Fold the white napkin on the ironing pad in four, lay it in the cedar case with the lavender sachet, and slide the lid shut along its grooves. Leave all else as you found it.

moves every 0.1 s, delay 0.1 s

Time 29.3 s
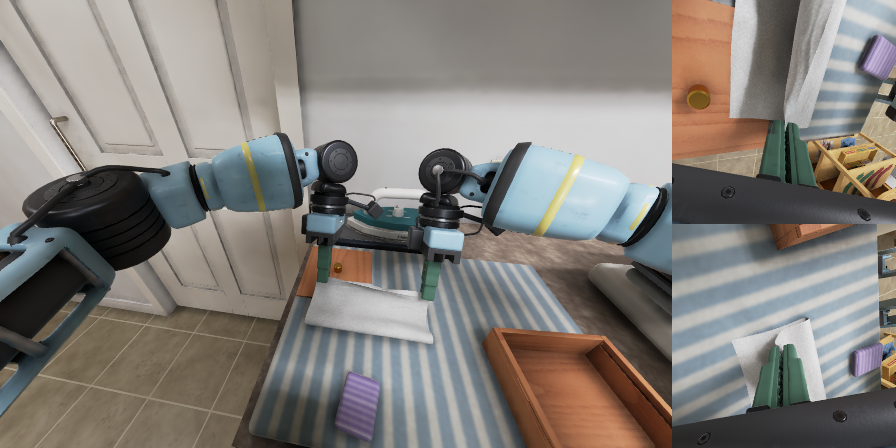C536 R541588317491588454483453413002e591538282 L493586327492588454483453413002e438540307 E508535

R502519514493500501512 L502519515493500502512
R501512507496500501500 L501512507
hold
hold
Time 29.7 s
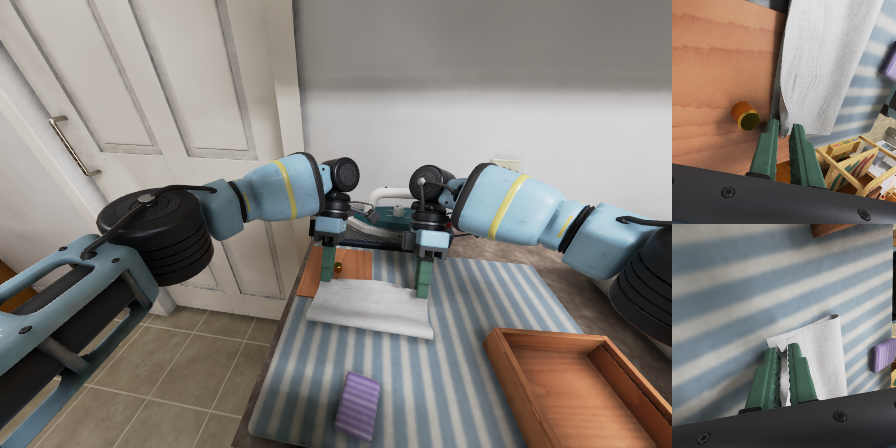C536 R541594322490584446484445418014e585543285 L494592332490584446484445418014e446544306 E508535

hold
hold
R502494508 L502494508
R505487514501499500503 L504487514500499500503
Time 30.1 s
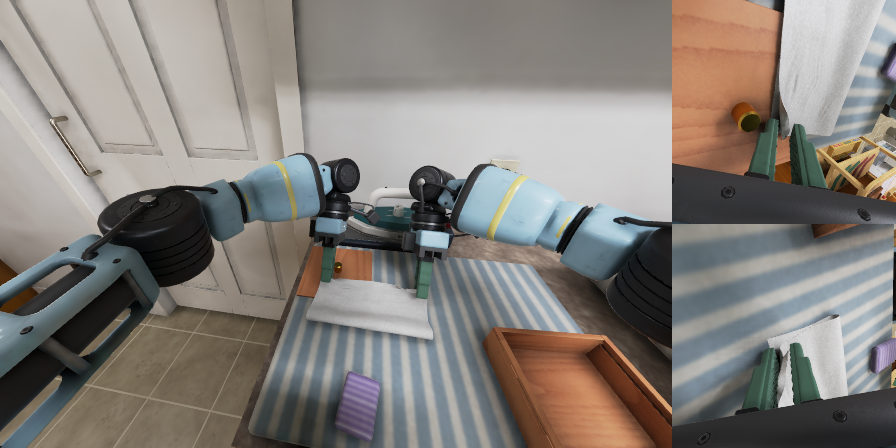C536 R541594322490584446484445418014e585543285 L494592332490584446484446418014e446544307 E508535

R508484511502494501500e491488501 L507484510502494502500
R510484504504488503500e501481497 L509483504504488503500
R512483499505485504500e507478495 L511482499506485504500e494483500
R514482498506484504500e511477493 L512481497506484505500e495488501
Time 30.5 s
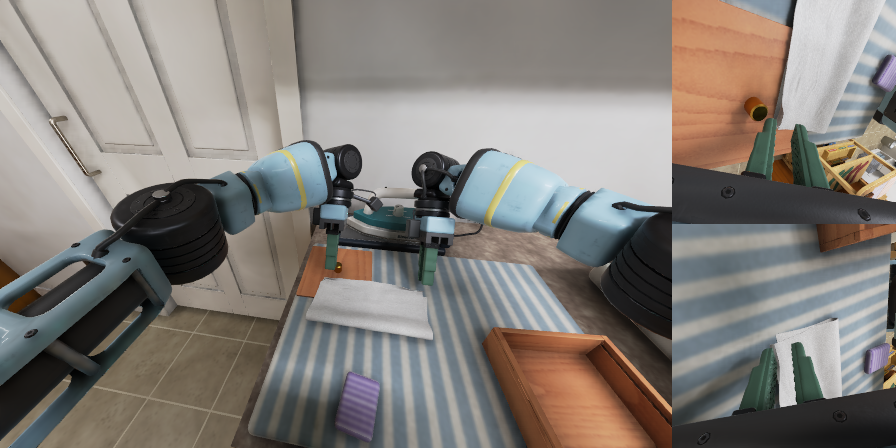C536 R544588326493585448493448415017e582538285 L496586336493585448493448415017e452541305 E508535

R515482498506483504500e512480492 L514484496506483505500e493484498
R516483497505483504500e512481493 L516489494506483504503e491485500
R515485496505483504500 L517492492507484504500e492488499
R516487494506483504503 L519497489506484504505e494492499
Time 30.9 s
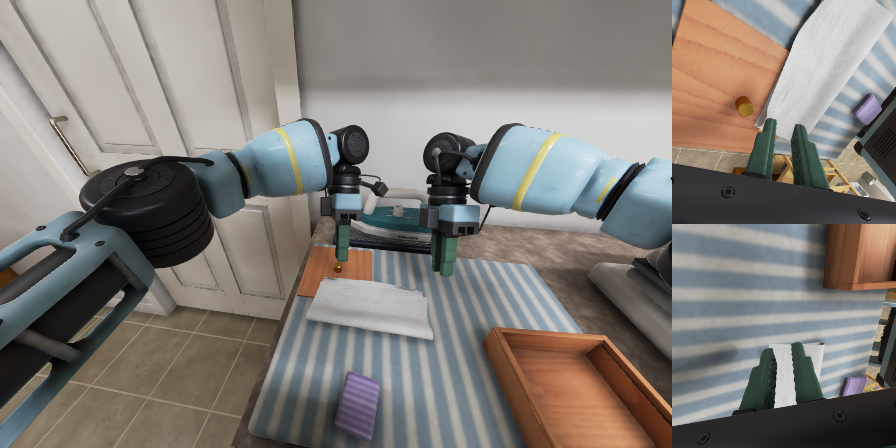C536 R552580325501590456520457412017e589527281 L503579334499590456521457412020e448533305 E508535

R517487493506483504500e520485487 L520499488506483504500
R518489492506484504500e519482486 L520501487506483504503
R518493491505484504500e521486484 L519502487506483504500
R519493490505483504504 L519501488506483504500
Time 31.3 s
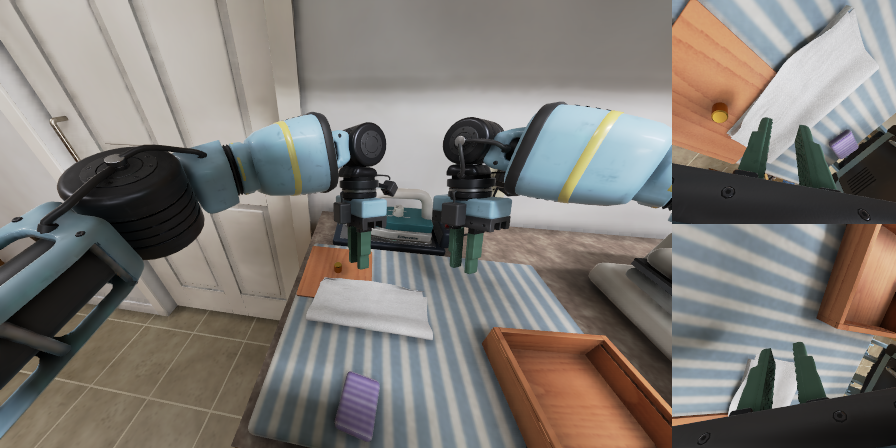C536 R558576323505593464542465416020e596522276 L511579330503593464542466416025e447531305 E508535

R520495489506483504500 L520502487506483504500
R519495488506484504503 L521502487506484504505
R519495488505484504500 L520501488506484504500
R519494489505483503500 L519501487506483505500e512487494
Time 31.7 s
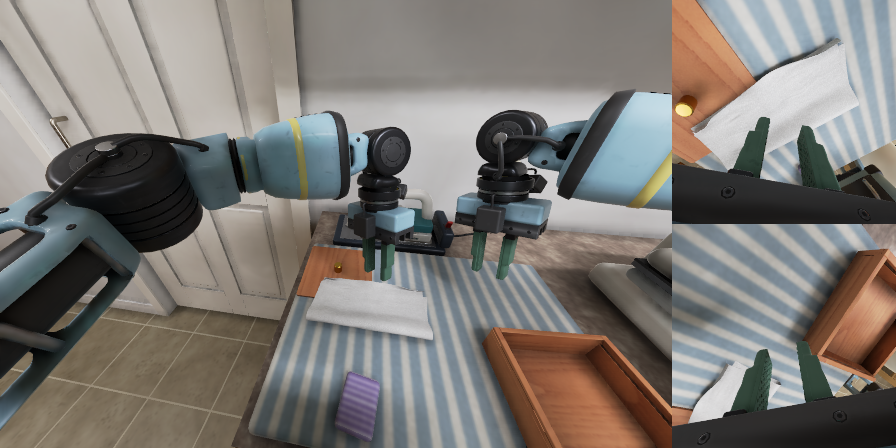C536 R567573317507596475566476429027e609519267 L521580324505597475566478428030e450526304 E508535

R519495489505483503500 L519501487506483505500
R518495489505484504505 L519501488506484504505
R518495489506484504500 L519503489506484504500
R518495489506483504503 L518505489506483504500
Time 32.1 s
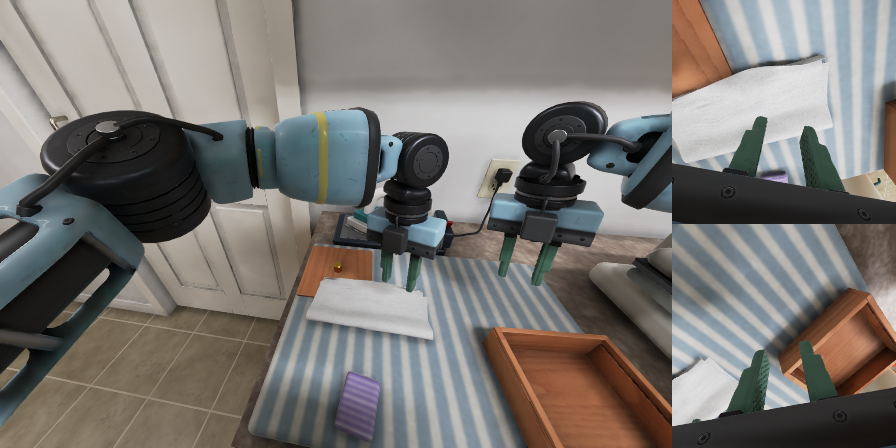C536 R575570312507599484583486446032e619520258 L529580318503599485583489446035e457522301 E508535

R519495488505483504500e520503477 L517507491507483504500
R517494489505485504500e518502477 L515508493506485504500
R510496493503491502500 L510506496503491503500e512504497
L503502499501497501500e501514504
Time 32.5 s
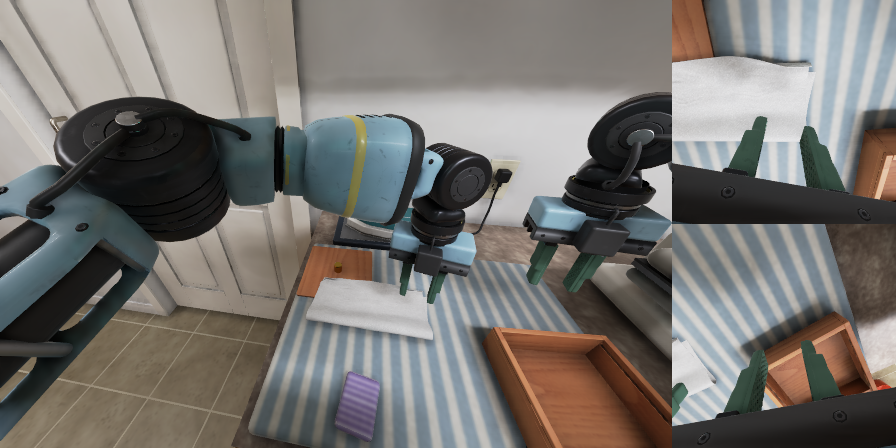C536 R582569308504600493593494464035e626521250 L535583315500600494593498464035e462520298 E508535

Le496518507
L499500501e497520507
R503499498501498501500 L503502499501497500500e502515504
R511498494503491502500 L508509498503491502500e509510499
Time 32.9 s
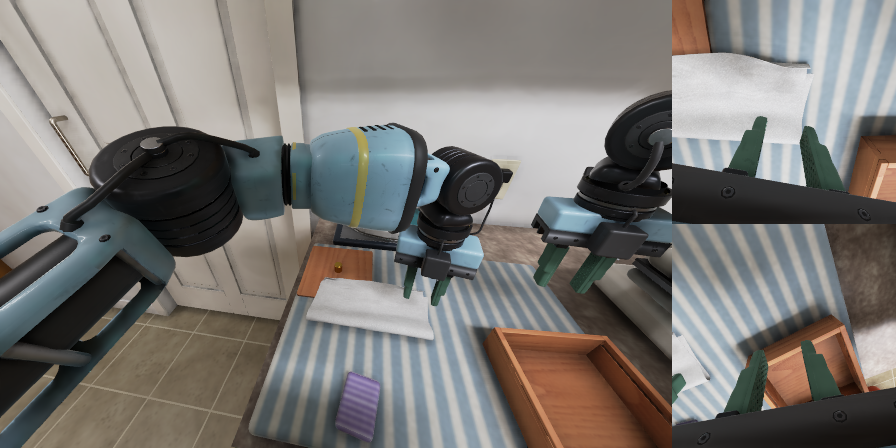C536 R583568307504600494594494467035e627522249 L536583315499600494594499467035e463527300 E508535

R515496491504487503503 L511514498505488503500
R513496491504488503500 L510513498505489503500
R508497494503492502500 L506509499503492502500
L502504500501496501500
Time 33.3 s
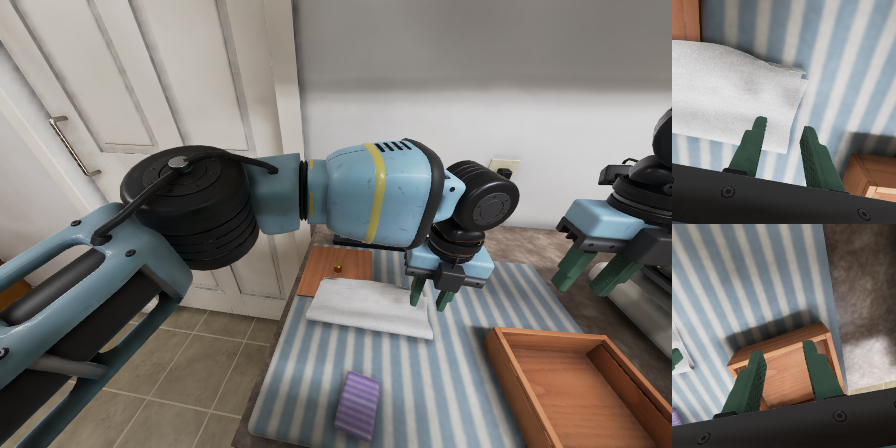C536 R588567304501600500599499483038e632524241 L540588314495600500598505483035e468530299 E508535

hold
hold
hold
hold
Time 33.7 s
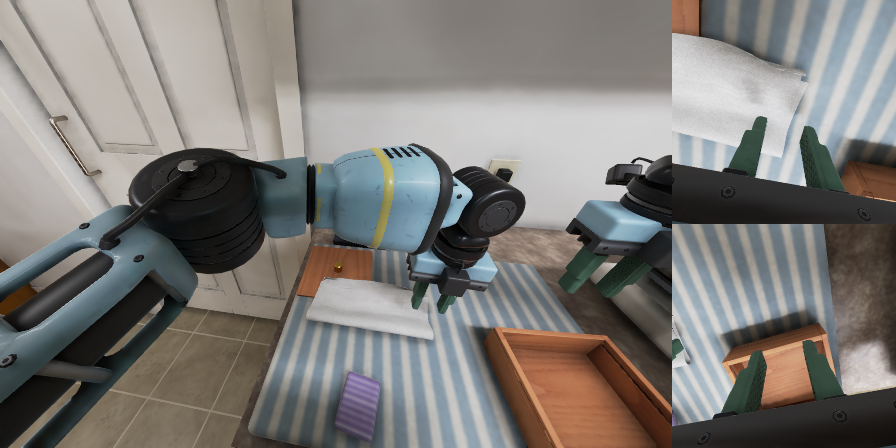C536 R589566304500600501599500484038e632524241 L540589314495600500599505485035e468530299 E508535

hold
L500503500
L499510501
L498515502
L498516502
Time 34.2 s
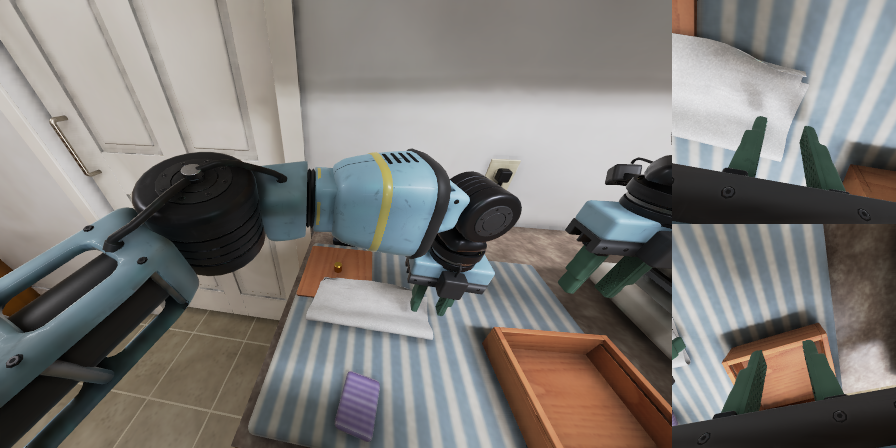C536 R589566304501600501599500484038e632524241 L540591314495600500599505485035e468531299 E508535

L499513501
L499509501
L499505501
L500504500
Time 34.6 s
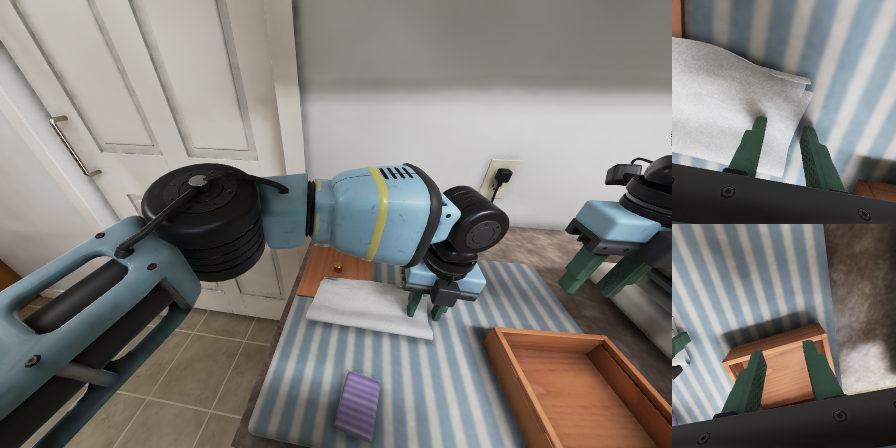C536 R589566304501600501599500484038e632524241 L540596315495600500599505485035e468534300 E508535

hold
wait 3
L499504500500500501493
L497504501
L494504501500500501489
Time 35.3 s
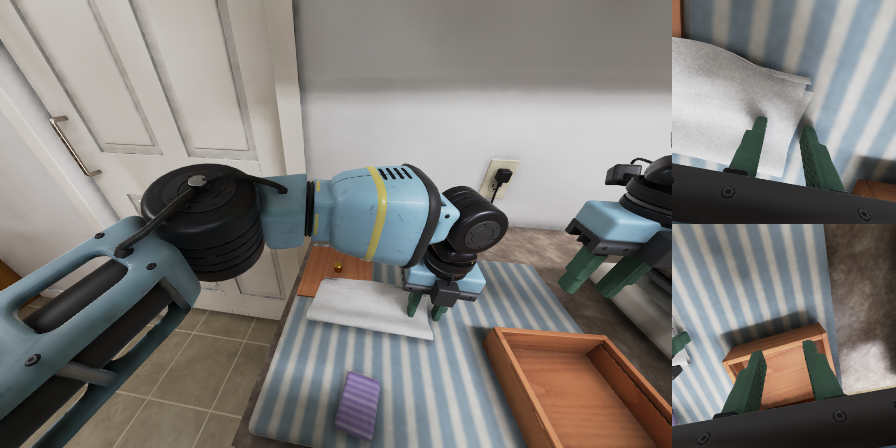C536 R589566304501600501599500484038e632524241 L540596315496600501599504485029e468534300 E508535

L492504502
L494503501500500501491
L494504501
L495504501500500501495
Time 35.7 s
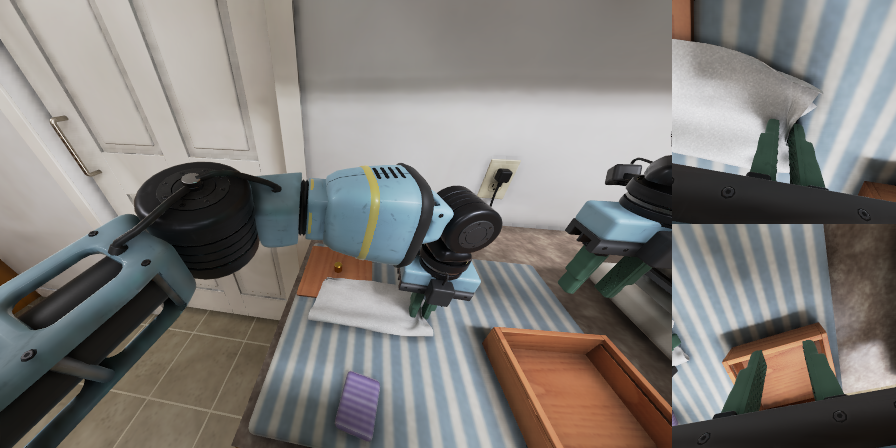C536 R589566304501600501599500484038e632524241 L538596315495600501599505485009e465534301 E508535

L493504501
L494504500
hold
hold
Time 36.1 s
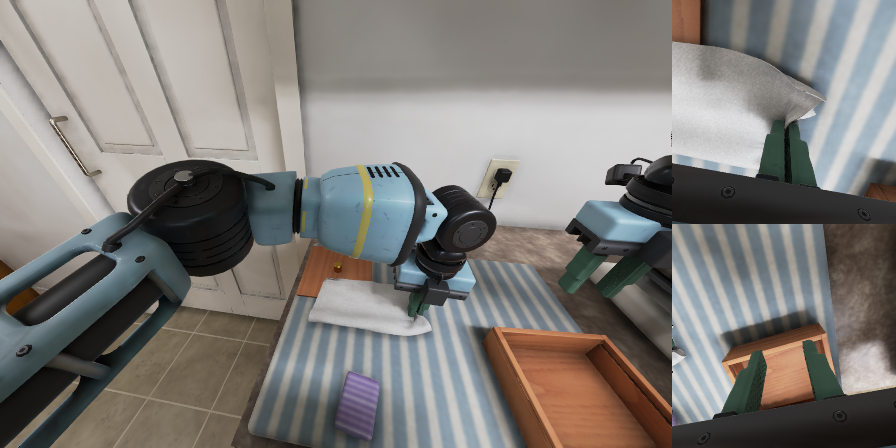C536 R589566304500600501599500484038e632524241 L536596316495600501599505485002e464534301 E508535

hold
L492494501499500496500
L486484503498500492500
L482475505497500489500
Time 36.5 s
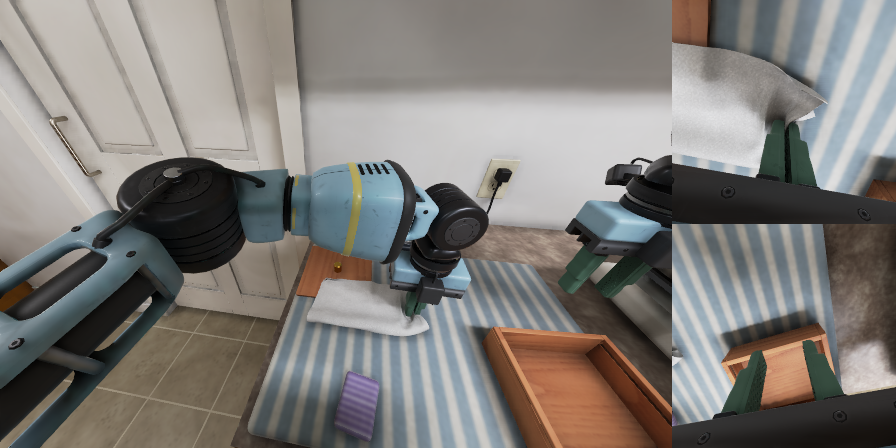C536 R589566304500600501599500484038e632524241 L533593316501600500599499485002e457532303 E508535

L479473504497500489500
R501500500 L476476504498500488500e453494506
L473480505498500488500e450495503
L470485506497500488500
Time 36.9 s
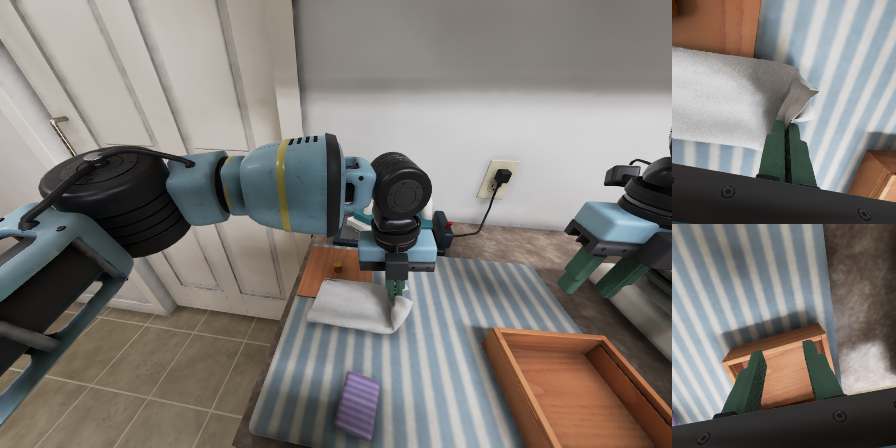C536 R589567304500600501599500484038e632525241 L524584318517599498597483485002e443531306 E508535

L467490506497500488500
L468493507498500487500
L468501506498500488500
L468508506497500488500
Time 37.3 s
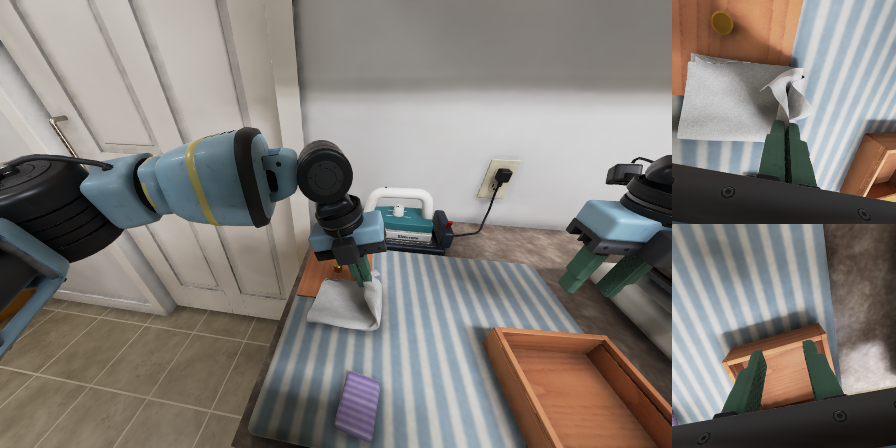C536 R589566304500600501599500484038e632524241 L511580320535594495593465485002e421533305 E508535

L469513506497500487500e453523487
L473519505498500487500e458523485
L477522504498500487500
L482522503497500489500
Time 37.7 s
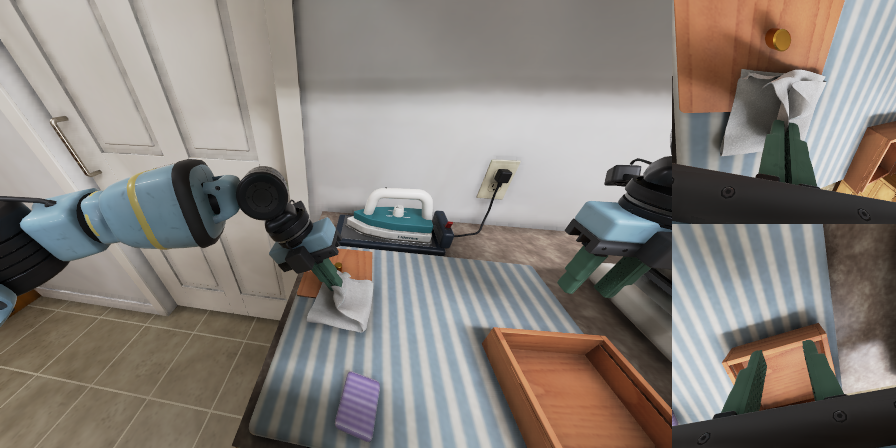C536 R589567304500600501599500484038e632525241 L497588323554584491583445487002e397547298 E508535

L488517502498500491513
L494510501
hold
L500501500
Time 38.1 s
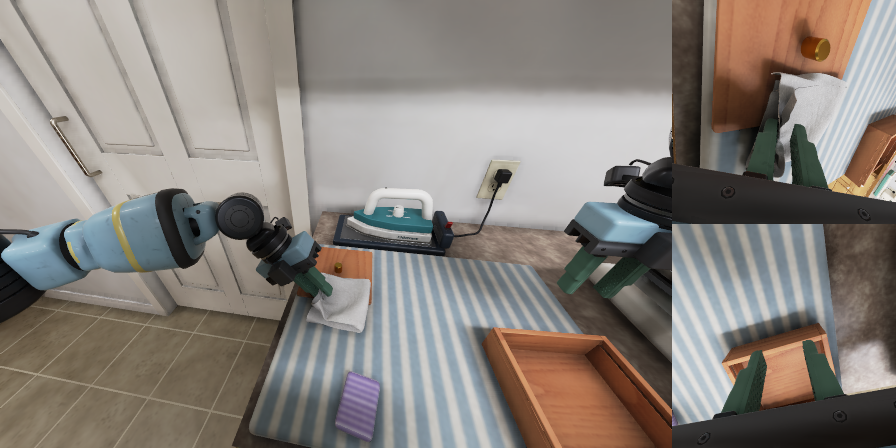C536 R589567304501600501599500484038e632525241 L493593323561579490578439488015e392552295 E508535

R500500500
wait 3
R488502502500500501500 L492495501
R474504505 L484487503
R461506507500500501500 L479476504
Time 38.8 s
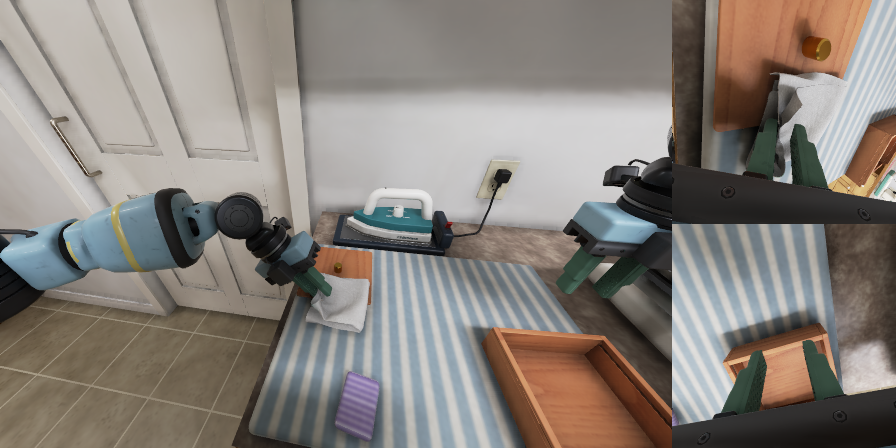C536 R587567304500600501599500484038e631524242 L492592324560579490578439488015e391551295 E508535

R453507507500500502500e482493525 L477470504
R450507508500499503500e479493527 L476468501500500502500
R450507509e476493528 L475471497501500506500
R449508509500500502500e473494529 L474475494502500511500e493477492
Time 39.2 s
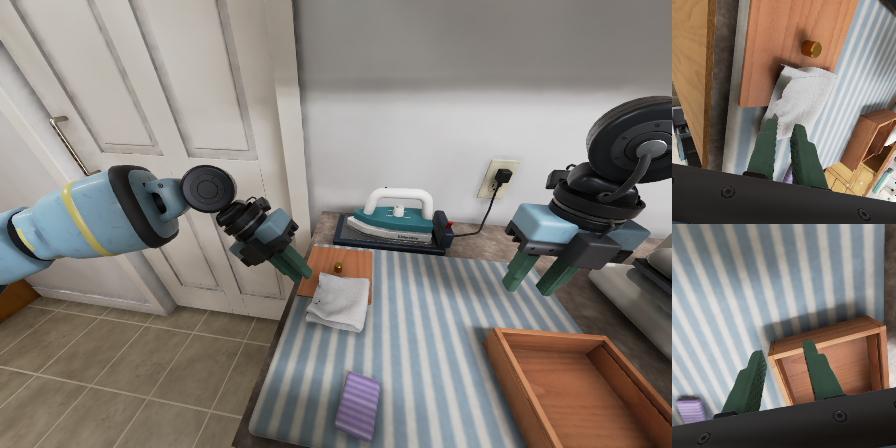C536 R568570307498600501599502485038e624522252 L482580324560580490579440488015e385547291 E508535

R449508508500500502500e472496528 L473481491502500516500
R449508508501500503500e470498528 L473483489503500518500
R450508509501500503500e469499526 L472485488503500519500
R450508509e467500525 L471484488503500518500
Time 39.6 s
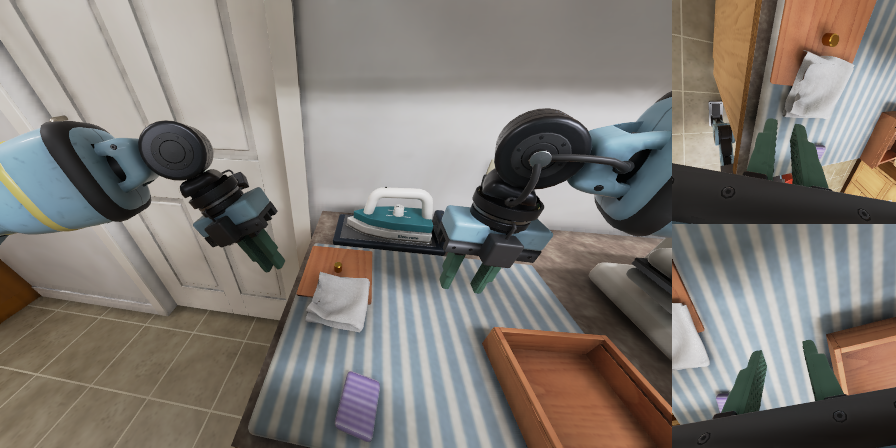C536 R543574311494600501599506485038e608519268 L469570320539592494591461486015e383535288 E508535

R451510508500500502500e465502524 L471485487503501518500
R456513507e469504520 L471483487503500519500
R464517505500500502500e474506516 L473484488503500518500
R470520504 L479486491502500514500
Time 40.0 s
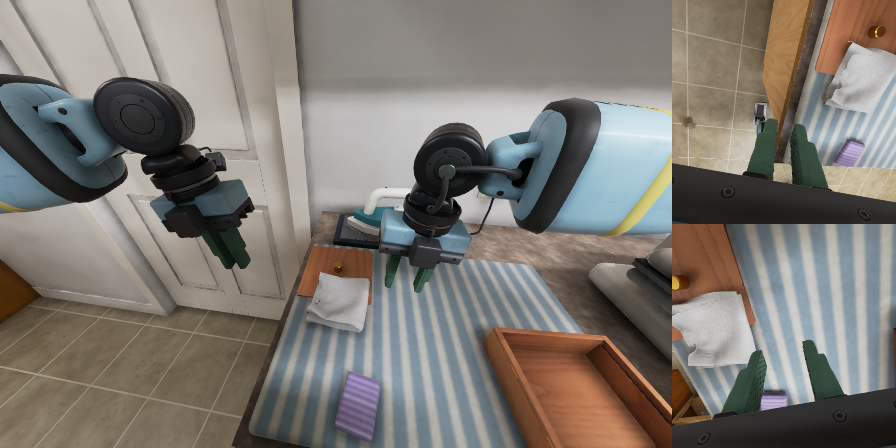C536 R525578314492600501599508485038e597520275 L458564315516599498598484485015e383529286 E508535

R475522504 L485491493501500510500
R479521504 L492496497
R484517503 L498499499
R492510501
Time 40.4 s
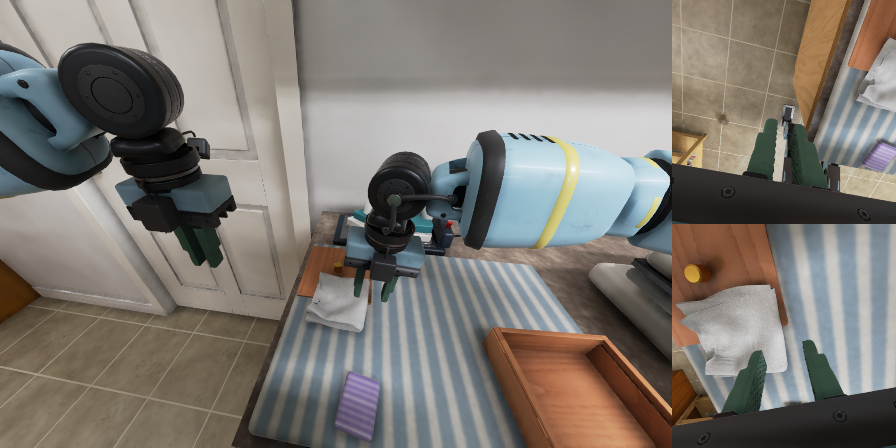C536 R514587316491600500598509485038e587524281 L451559312500600500599500485015e383525285 E508535

hold
R500500500
hold
R500501500
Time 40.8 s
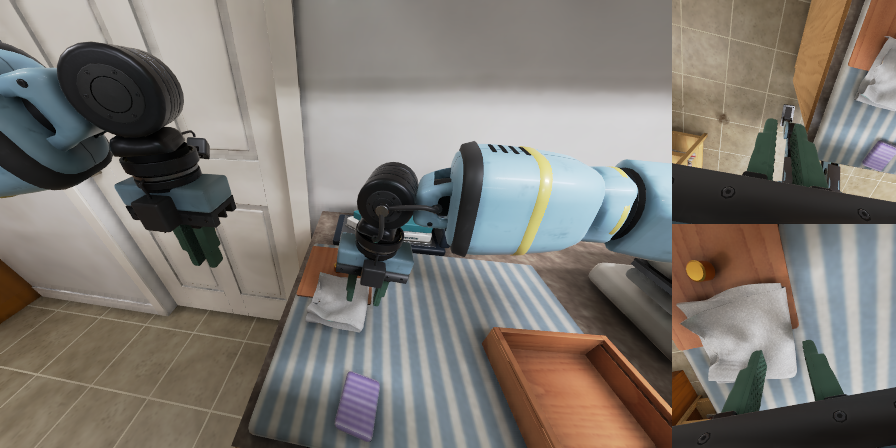C536 R511589316491600501598509485038e585526282 L451559312501600500599499485015e383525285 E508535

R500508500
R500514500
R500516500501500499500
R500514500
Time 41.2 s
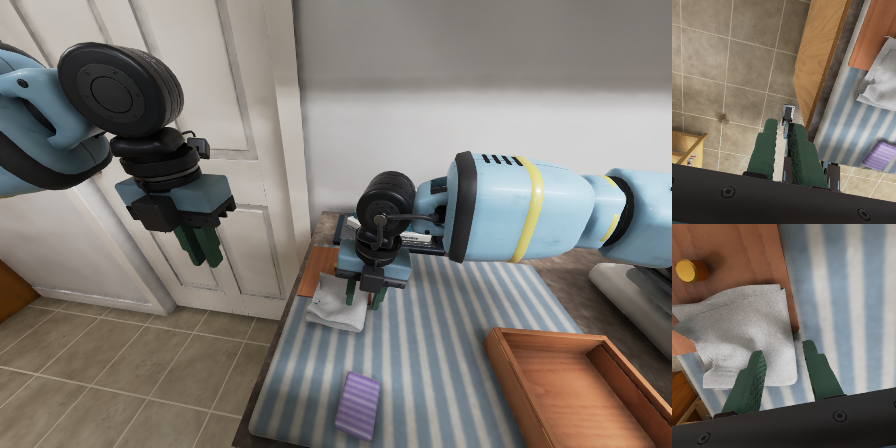C536 R512594316492600501598509485038e585528283 L451559312501600500599499485015e383525285 E508535

R500511499
R500506500
R500504500
R500504500
